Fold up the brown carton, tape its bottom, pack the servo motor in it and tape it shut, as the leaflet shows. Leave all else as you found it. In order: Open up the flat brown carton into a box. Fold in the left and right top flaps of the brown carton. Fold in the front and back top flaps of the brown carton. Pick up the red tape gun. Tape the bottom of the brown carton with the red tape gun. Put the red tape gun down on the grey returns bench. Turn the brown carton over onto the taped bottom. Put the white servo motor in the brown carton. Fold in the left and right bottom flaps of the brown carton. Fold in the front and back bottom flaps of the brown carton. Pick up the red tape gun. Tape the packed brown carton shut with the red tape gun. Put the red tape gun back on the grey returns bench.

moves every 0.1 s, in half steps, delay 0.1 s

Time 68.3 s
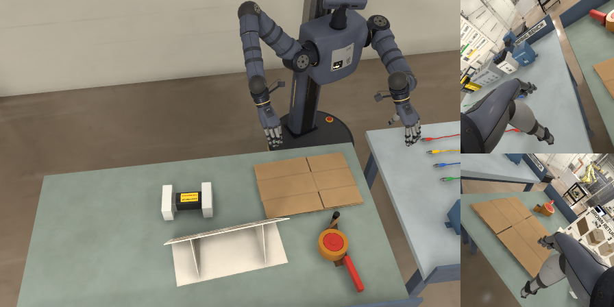C552 R531833535500600500545500411096t515488623i521606624m504606625r487607622l472604602e510750625 L657827524500600500455500589096t515512623i521394624m504394625r487393622l472396602e683828599

hold
R500496500 L500496500
R500488500e500488500 L500488500e500488500
R500476500e500476500 L500476500e500476500
R501466502e500466500 L498466501e500466500
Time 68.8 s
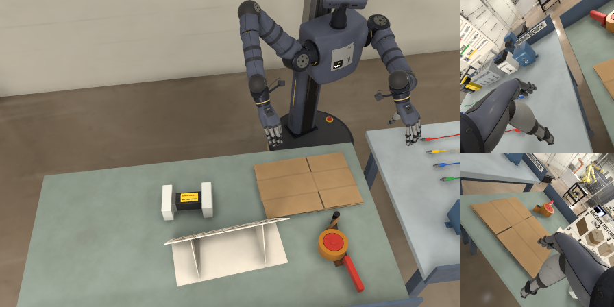C552 R530831535500600500545500411096t515488623i521606624m504606625r487607622l472604602e510749626 L657825524500600500455500589096t515512623i521394624m504394625r487393622l472396602e683827598

R501458502e501460502 L500458503e500460500
R500448500e503456503 L501448502e499452498
R500450500e503458503 L500450500e499452498
R501460502e500462500 L500460500e500460500
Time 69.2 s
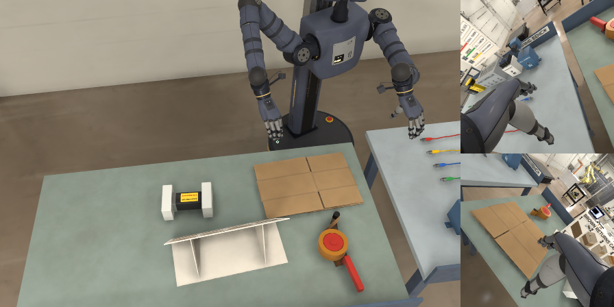C552 R531820535500600500545500411096t515488623i521606624m504606625r487607622l472604602e510738626 L657814524500600500455500589096t515512623i521394624m504394625r487393622l472396602e683815598

R500464500e499462498 L500464500e500464500
R500462500e499460498 L500462500e500462500
R500460500e500458500 L500460500e500460500
R501458502e500460500 L501458502e500460500
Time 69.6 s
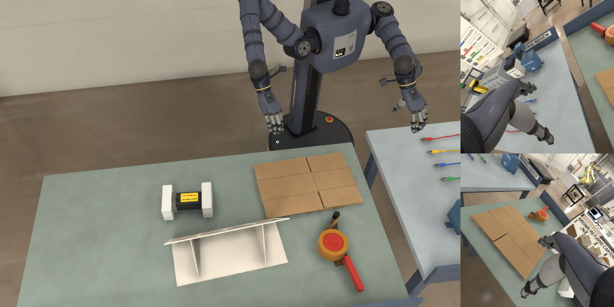C552 R531811535500600500545500411096t515488623i521606624m504606625r487607622l472604602e510729626 L657805524500600500455500589096t515512623i521394624m504394625r487393622l472396602e683806598

R500460500e500460500 L501460502e500462500
R500460500e500460500 L500462500e500460500
R500460500e500460500 L500462500e500460500
R500460500e500460500 L500460500e500460500
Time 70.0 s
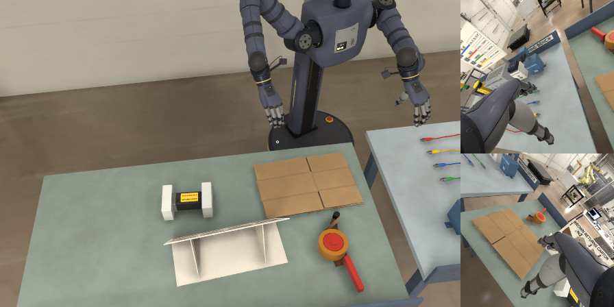C552 R531803535500600500545500411096t515488623i521606624m504606625r487607622l472604602e510722626 L657798524500600500455500589096t515512623i521394624m504394625r487393622l472396602e683799598

R501462502e500460500 L500460500e500460500
R501462502e500460500 L500460500e500460500
R500462500e498462501 L500462500e500462500
R500462500e498462501 L500462500e500462500
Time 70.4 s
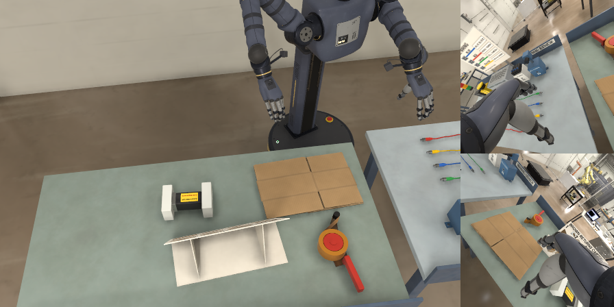C552 R531794535500600500545500411096t515488623i521606624m504606625r487607622l472604602e510711626 L657788524500600500455500589096t515512623i521394624m504394625r487393622l472396602e683788598

R500460500e500460500 L500462500e500462500
R500466500e499460498 L501466502e501464502
R500476500e496466495 L501474502e503472503
R501488502e497480497 L500486500
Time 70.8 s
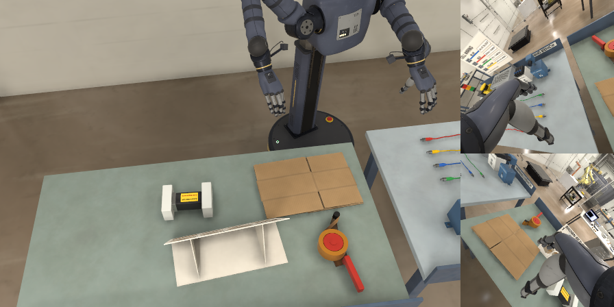C552 R531787535500600500545500411096t515488623i521606624m504606625r487607622l472604602e510703625 L657780524500600500455500589096t515512623i521394624m504394625r487393622l472396602e683781599

hold
R500498500
hold
L501498502
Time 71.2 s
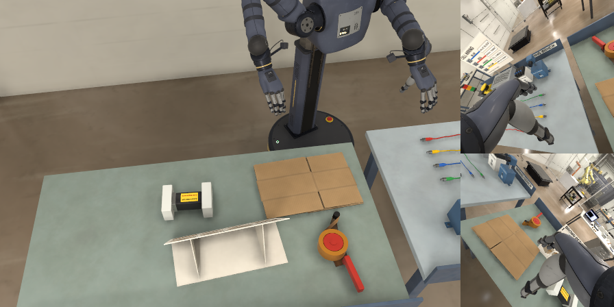C552 R531786535500600500545500411096t515488623i521606624m504606625r487607622l472604602e510702625 L657780524500600500455500589096t515512623i521394624m504394625r487393622l472396602e683780599

hold
B500500498
B500500494
B500500487
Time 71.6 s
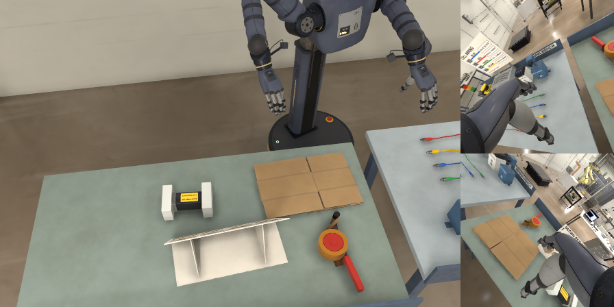C552 R530786535500600500545500410096t515488623i521606624m504606625r487607622l472604602e509702626 L656780524500600500455500590096t515512623i521394624m504394625r487393622l472396602e683780598

B500500480
R497500503 L497498500 B500500473
B500500467
B500500461
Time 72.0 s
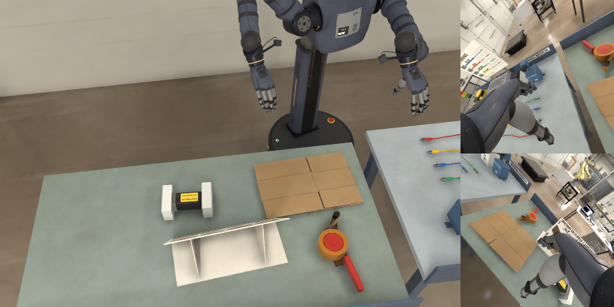C552 R519786542500600500537500407096t515488623i521606624m504606625r487607622l472604602e506702634 L645780520500600500463500593096t515512623i521394624m504394625r487393622l472396602e677780592

L498500501 B500500455
R498498501 B500500449
B500500444
L498498501 B500500440
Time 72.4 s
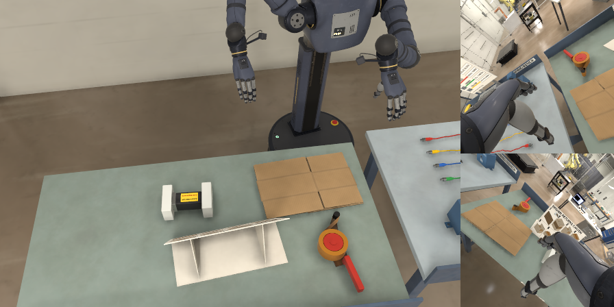C552 R503786554500600500525500403096t515488623i521606624m504606625r487607622l472604602e503702645 L625780516500600500475500597096t515512623i521394624m504394625r487393622l472396602e668780585

B500500436
B500500431
L498500501 B500500427
B500500425
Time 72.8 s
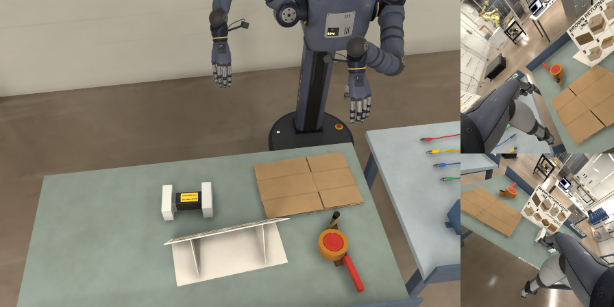C552 R482786578500600500504500400096t515488623i521606624m504606625r487607622l472604602e501702666 L593780515500600500495500600096t515512623i521394624m504394625r487393622l472396602e650780574

R500500503 B500500422
B500500420
B500500419
B500500418
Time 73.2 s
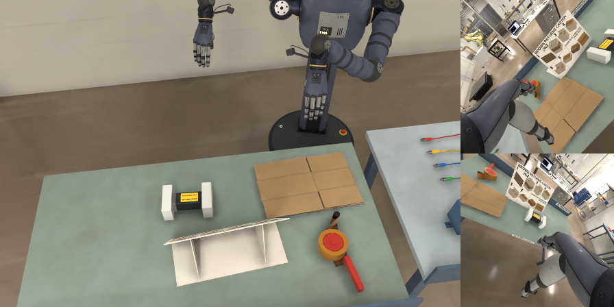C552 R462786615500600500477500403096t515488623i521606624m504606625r487607622l472604602e505702698 L552780525500600500523500597096t515512623i521394624m504394625r487393622l472396602e620780565

B500500417
L500498500 B500500417
B500500418
B500500419
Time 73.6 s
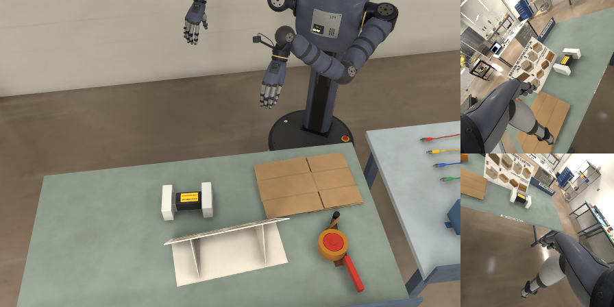C552 R454786648500600500456500410096t515488623i521606624m504606625r487607622l472604602e513702716 L521780540500600500544500590096t515512623i521394624m504394625r487393622l472396602e600780564

B500500422
B500500424
B500500427
B500500430
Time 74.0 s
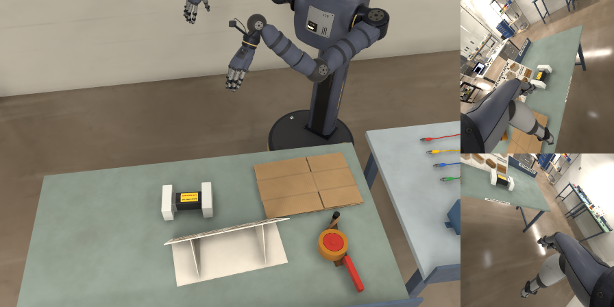C552 R454786685500600500436500423096t515488623i521606624m504606625r487607622l472604602e527702737 L493780564500600500564500577096t515512623i521394624m504394625r487393622l472396602e575780569

L502500499 B500500435
B500500439
L503500497 B500500444
R500498497 B500500449
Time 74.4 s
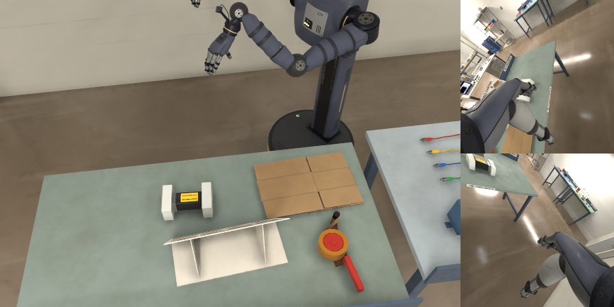C552 R460786715500600500422500438096t515488623i521606624m504606625r487607622l472604602e543702752 L475780588500600500578500562096t515512623i521394624m504394625r487393622l472396602e555780577

B500500455
B500500460
B500500466
R499500498 B500500473
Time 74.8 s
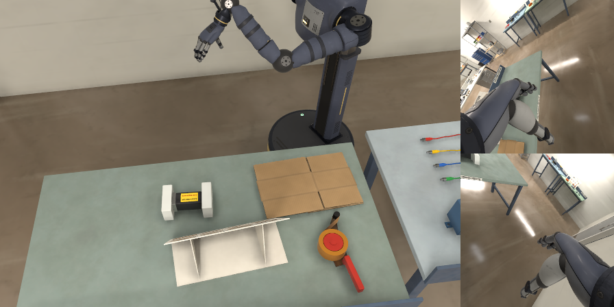C552 R469786735500600500414500450096t515488623i521606624m504606625r487607622l472604602e558702761 L465780608500600500586500550096t515512623i521394624m504394625r487393622l472396602e541780587

L500500497 B500500480
R500500497 B500500486
L502500496 B500500492
R500498497 B502500498
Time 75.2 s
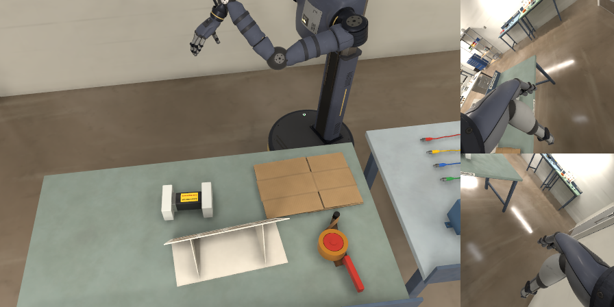C552 R472786742500600500411500454096t515488623i521606624m504606625r487607622l472604602e562702763 L462780615500600500589500546096t515512623i521394624m504394625r487393622l472396602e537780590

B507500500
B515500501
B524500501
B532500501
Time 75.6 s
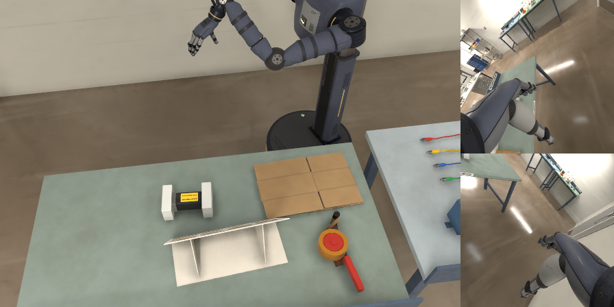C552 R467786739500600500411500454096t515488623i521606624m504606625r487607622l472604602e557702760 L458779612500600500589500546096t515512623i521394624m504394625r487393622l472396602e532780587

B538500500
B545500500
B551500500
B556500500
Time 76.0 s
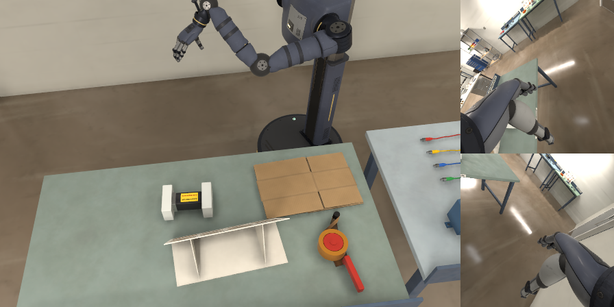C552 R452786731500600500411500454096t515488623i521606624m504606625r487607622l472604602e544702754 L443780604500600500589500546096t515512623i521394624m504394625r487393622l472396602e520780580

B560500500
B564500500
B567500500
B569500500
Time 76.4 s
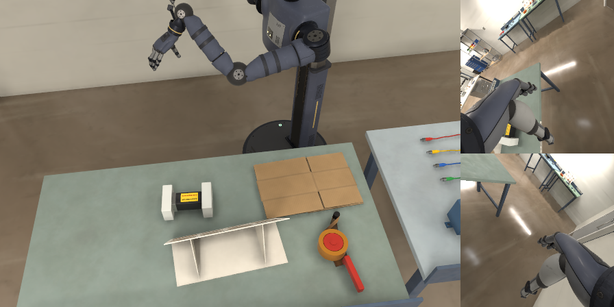C552 R424786716500600500411500454096t515488623i521606624m504606625r487607622l472604602e514702738 L415780589500600500589500546096t515512623i521394624m504394625r487393622l472396602e489780564

B569500500
B569500500
B568500500
B565500500
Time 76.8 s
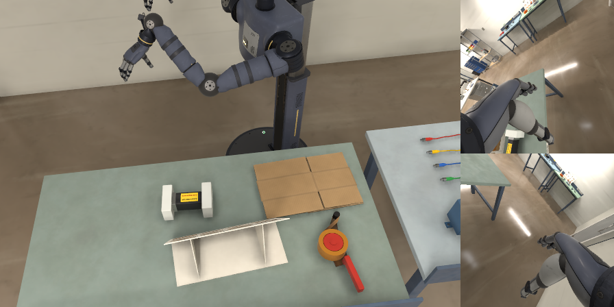C552 R400786704500600500411500454096t515488623i521606624m504606625r487607622l472604602e494702727 L391780577500600500589500546096t515512623i521394624m504394625r487393622l472396602e469780554

B562500500
R503500500 B559500500
B554500500
B548500500
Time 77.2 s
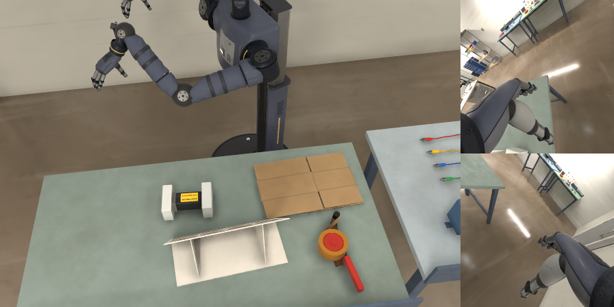C552 R373786690500600500411500454096t515488623i521606624m504606625r487607622l472604602e463702712 L364780563500600500589500546096t515512623i521394624m504394625r487393622l472396602e439780538

B542500500
B535500500
B528500500
B520500500
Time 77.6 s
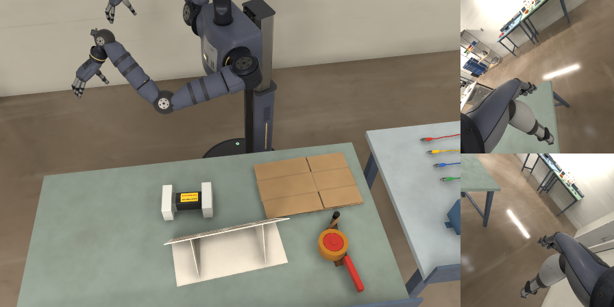C552 R358786682500600500411500454096t515488623i521606624m504606625r487607622l472604602e449702704 L349780555500600500589500546096t515512623i521394624m504394625r487393622l472396602e425780531

B512500500
hold
B500500504
B499500511
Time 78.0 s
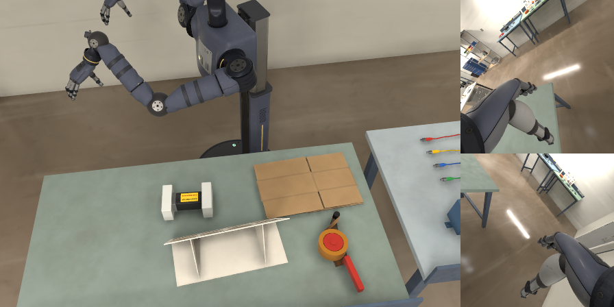C552 R356786680500600500411500453096t515488623i521606624m504606625r487607622l472604602e446702703 L347780554500600500589500547096t515512623i521394624m504394625r487393622l472396602e422780529

B500500519
B500500526
R496500495 L498502494 B500500532
B500500539
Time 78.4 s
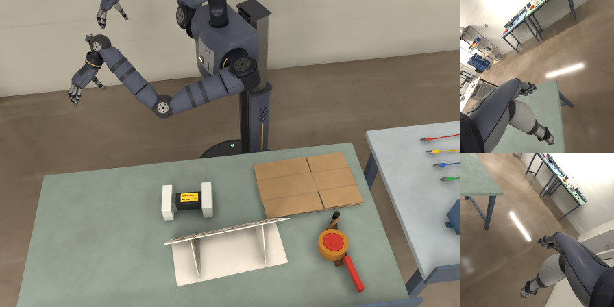C552 R350786670500600500415500447096t515488623i521606624m504606625r487607622l472604602e439702699 L351780543500600500585500553096t515512623i521394624m504394625r487393622l472396602e428780524

R502498499 B500500545
B500500550
L500500497 B500500556
R500500497 B500500561
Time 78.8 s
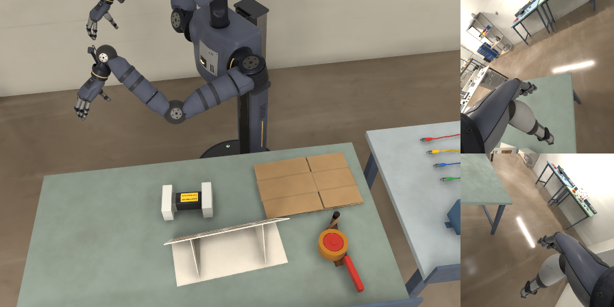C552 R344786651500600500423500436096t515488623i521606624m504606625r487607622l472604602e429702693 L361780526500600500577500564096t515512623i521394624m504394625r487393622l472396602e438780518

L502500496 B500500566
B500500570
B500500573
B500500576
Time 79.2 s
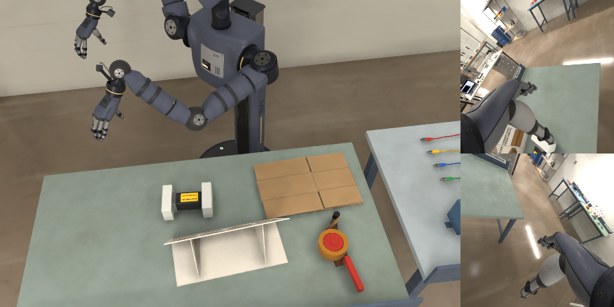C552 R338786620500600500438500422096t515488623i521606624m504606625r487607622l472604602e413702679 L381780500500600500562500578096t515512623i521394624m504394625r487393622l472396602e457780509

B500500579
R502500499 B500500581
B500500581
B500500582
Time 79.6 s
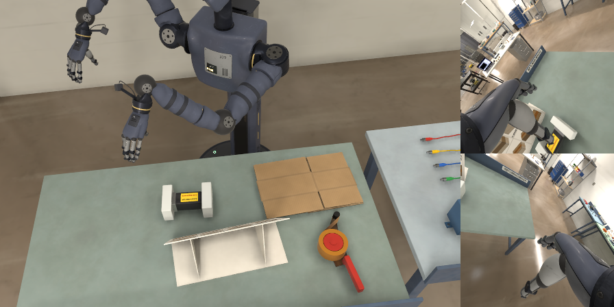C552 R339786582500600500459500409096t515488623i521606624m504606625r487607622l472604602e398702658 L411780477500600500541500591096t515512623i521394624m504394625r487393622l472396602e482780504

B500500582
B500500582
B500500581
B500500579
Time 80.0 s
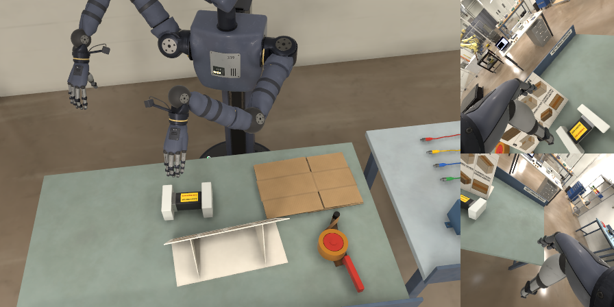C552 R353786541500600500486500401096t515488623i521606624m504606625r487607622l472604602e387702627 L451780460500600500514500599096t515512623i521394624m504394625r487393622l472396602e514780506

B500500575
B500500572
B500500569
B500500565
